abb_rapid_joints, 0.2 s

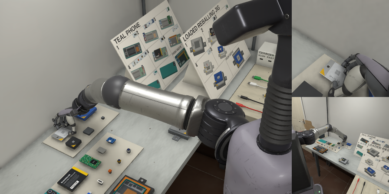R joints 101 44 -47 61 -70 47 116, 411 -644 13, 36 25 -90, 58 -82 0, 29, tips 12 10 91, 13 68 92, 6 36 62, -8 34 55. Torso joints 790. Base. Camera 454 375 900, -27 -74 -61, -92 38 -6
MoveAbsJ [101.3,44.5,-47.1,60.8,-70.4,47.3,115.7], vmax, fine, tool0;
g_MoveTo 29.4;
Set_thumb [12.5,10.3,91.2];
Set_index [12.8,68.2,91.7];
Set_middle [5.6,36.3,61.7];
Set_ring [-8.1,34.0,55.0];
Set_torso [789.7];
Set_base [0.0,0.0,0.0];

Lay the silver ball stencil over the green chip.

g_MoveTo 14.3;
Set_thumb [13.5,15.5,91.2];
Set_index [13.8,63.4,90.9];
Set_middle [5.6,36.3,58.9];
Set_ring [-8.1,34.0,52.1];
Set_base [0.1,0.0,0.0];
